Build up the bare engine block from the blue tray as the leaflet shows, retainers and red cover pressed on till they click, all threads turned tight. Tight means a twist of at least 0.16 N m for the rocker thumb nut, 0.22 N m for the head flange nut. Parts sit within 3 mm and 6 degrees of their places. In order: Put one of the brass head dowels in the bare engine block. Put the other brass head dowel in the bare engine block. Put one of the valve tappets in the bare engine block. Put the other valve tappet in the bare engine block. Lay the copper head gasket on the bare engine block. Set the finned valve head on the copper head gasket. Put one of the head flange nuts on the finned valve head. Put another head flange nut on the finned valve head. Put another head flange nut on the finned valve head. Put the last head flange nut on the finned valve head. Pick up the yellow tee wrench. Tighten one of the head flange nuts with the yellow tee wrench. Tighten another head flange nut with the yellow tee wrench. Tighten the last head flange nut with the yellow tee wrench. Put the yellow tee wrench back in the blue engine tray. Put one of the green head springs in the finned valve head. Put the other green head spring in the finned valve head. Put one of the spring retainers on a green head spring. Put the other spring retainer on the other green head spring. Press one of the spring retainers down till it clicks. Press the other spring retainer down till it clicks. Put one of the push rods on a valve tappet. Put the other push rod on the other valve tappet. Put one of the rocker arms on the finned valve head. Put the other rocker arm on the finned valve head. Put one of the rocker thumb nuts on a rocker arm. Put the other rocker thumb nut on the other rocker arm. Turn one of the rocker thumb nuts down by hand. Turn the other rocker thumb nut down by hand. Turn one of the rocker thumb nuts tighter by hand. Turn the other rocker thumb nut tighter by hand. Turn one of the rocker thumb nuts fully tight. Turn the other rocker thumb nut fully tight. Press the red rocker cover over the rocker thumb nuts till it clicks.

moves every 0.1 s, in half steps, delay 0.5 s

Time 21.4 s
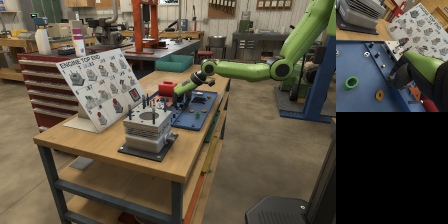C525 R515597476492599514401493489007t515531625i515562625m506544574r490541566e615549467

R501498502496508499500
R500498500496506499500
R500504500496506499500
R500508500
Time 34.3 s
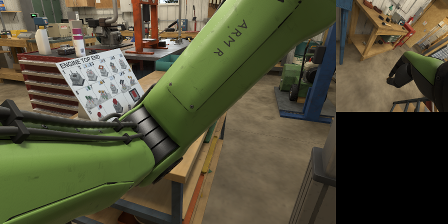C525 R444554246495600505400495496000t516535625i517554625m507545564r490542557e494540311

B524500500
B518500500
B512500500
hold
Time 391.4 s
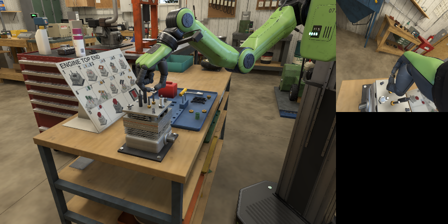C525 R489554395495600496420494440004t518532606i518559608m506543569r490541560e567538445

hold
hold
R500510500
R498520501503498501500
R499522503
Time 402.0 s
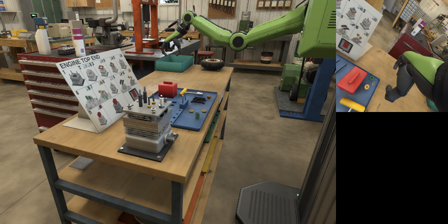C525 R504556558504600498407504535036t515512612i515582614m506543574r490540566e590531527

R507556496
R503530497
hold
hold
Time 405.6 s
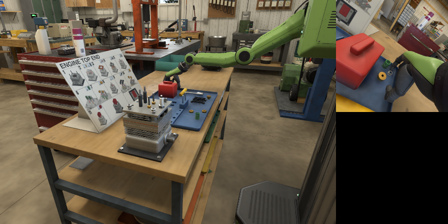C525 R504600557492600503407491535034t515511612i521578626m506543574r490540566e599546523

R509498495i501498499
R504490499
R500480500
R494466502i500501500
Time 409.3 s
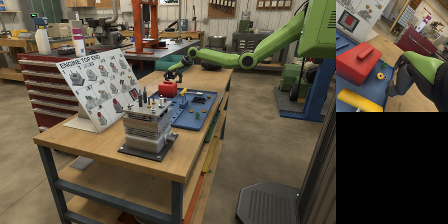C525 R507591555492600503407491534017t517525606i517572608m506543574r490540566e602551521

Rt500501500i500498500m500501500r499500500
Rt501505499i501495499m500500498r500500498
Rt500498502i499504502m500500501r500500501
Rt500498501
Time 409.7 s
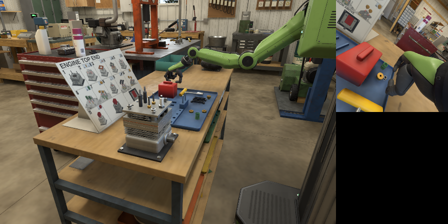C525 R507591555492600503407491534014t517526606i517567608m506543574r490540566e602551521

R496506499i499504501m500500502
R492512501499498498500
R492516501
R492514501499500498500
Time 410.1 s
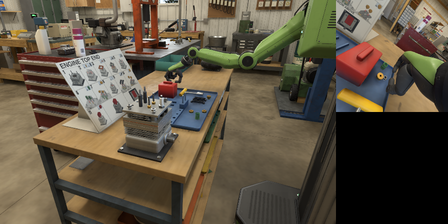C525 R507591555492600503407491534009t517529605i518564607m506544573r490540565e602551521

R492514501
R492514501
R494516500499500498500
R494512500
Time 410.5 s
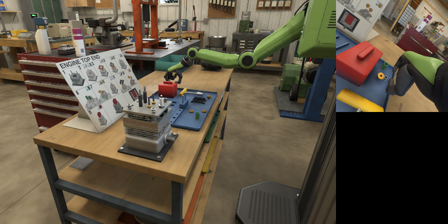C525 R506593555493600503406492534013t517527606i517567608m506543574r490540566e601549521

R497508499
R500502500
hold
hold
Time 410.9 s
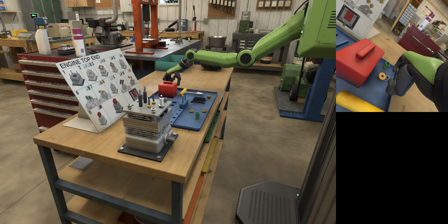C525 R505596556493600502406493534013t517527606i517567608m506543574r490540566e599547522

hold
R500514500
R498526501
R498530501
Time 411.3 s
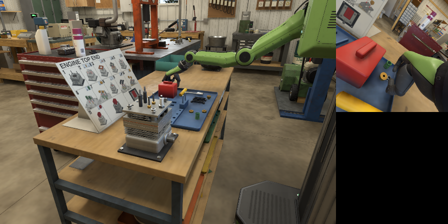C525 R504598556494600502406494534013t517527606i517567608m506543574r490540566e598546522

R500524500
R502516499
hold
hold
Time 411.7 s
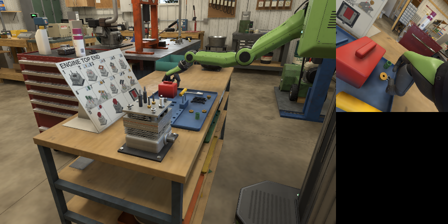C525 R504600556494600502406494534013t517527606i517567608m506543574r490540566e598545523

hold
hold
Rt501505500i501495500
hold
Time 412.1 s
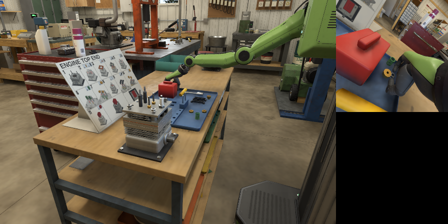C525 R504604556494600502406494534013t517527606i517567608m506543574r490540566e598544523

Rt500504500i500495500
Ri500495500
Ri501495500
Rt500502500i501495500
Rt500503500i500495500
Rt500499500i500499499
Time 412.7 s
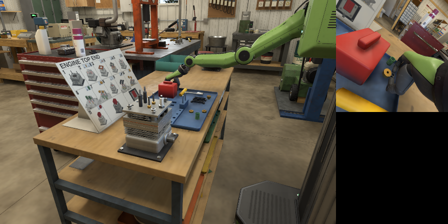C525 R504604556494600502406494534007t518531606i518563608m506543574r490540566e598544523

Rt500502499i500497498m500500498r500500499
Rt501503498i501496497m500500497r500500497
Rt501504499m500500497
Rm500500497r500500497
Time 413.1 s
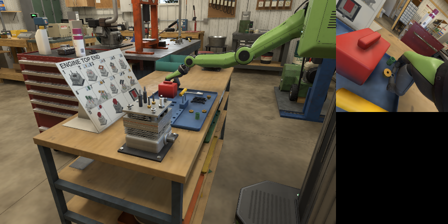C525 R504604556494600502406494534003t517532607i518558609m506543574r490540566e598544523

Rm500500497r500500497
Rt500503498m500500497
Rm500500497r500501497
hold
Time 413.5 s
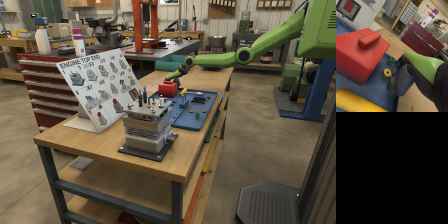C525 R504604556494600502406494534003t518533606i518559608m506543572r490540563e598545523

Rm500500497r500501498
R497496499
R497488499
R498476501
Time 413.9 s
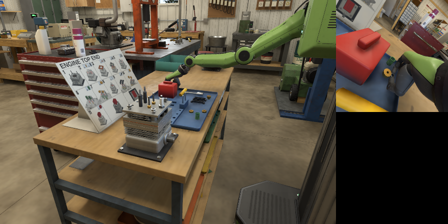C525 R504604556494600502406494534003t518533606i518559608m506543568r490540560e598545523

R500468500
R500470500
R500484500
hold
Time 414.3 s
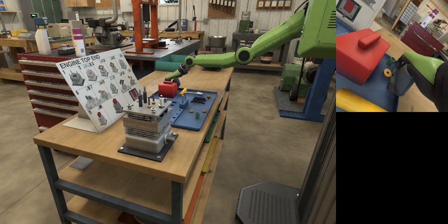C525 R504603556494600502406494534003t518533606i518559608m506543565r490542558e598545523

hold
hold
R500498500
hold
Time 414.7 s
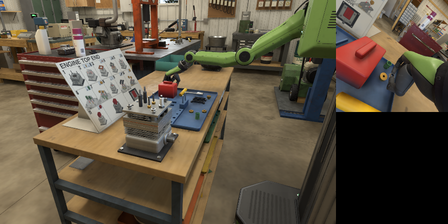C525 R504598556494600502406494534003t518533606i518559608m506543565r490542558e598545523

hold
hold
R500476500500498500500
R500452500
R499432498
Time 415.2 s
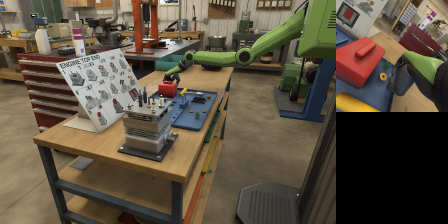C525 R504598556494600502406494534003t518533606i518559608m506543565r490542558e598545523

R501424497
R500418500
R498418501
R497418499
R499420498
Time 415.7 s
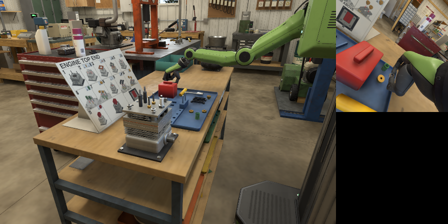C525 R504591556494600502406494533003t518533606i518559608m506543565r490542558e598546522

R500430500
R500448500
R500472500
hold
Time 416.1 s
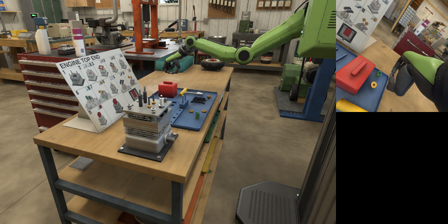C525 R504574556494600502406494533003t518533606i518559608m506543565r490542558e596542523

hold
hold
B500500503
B500500511
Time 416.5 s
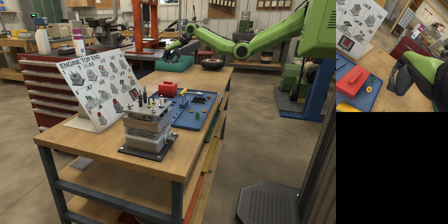C525 R504561556494600502406494533003t518533606i518559608m506543565r490542558e594539524

B500500524
R499500496 B500500537
B500500548
R497500497502498499500 B500500558
B500500566
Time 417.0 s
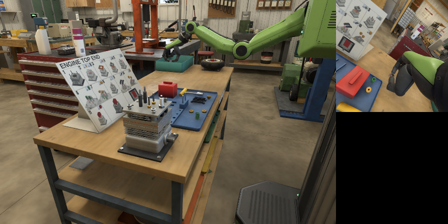C525 R503560555494600502406494533003t518533606i518559608m506543565r490542558e594539524

B500500573
B500500577
B500500579
R501498497 B500500578
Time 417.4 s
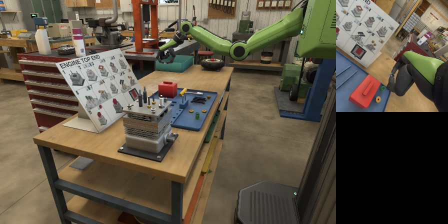C525 R494560539494600501403494523003t518533606i518559608m506543565r490542558e587539517

B500500575
B500500570
B500500564
R501500502 B500500555
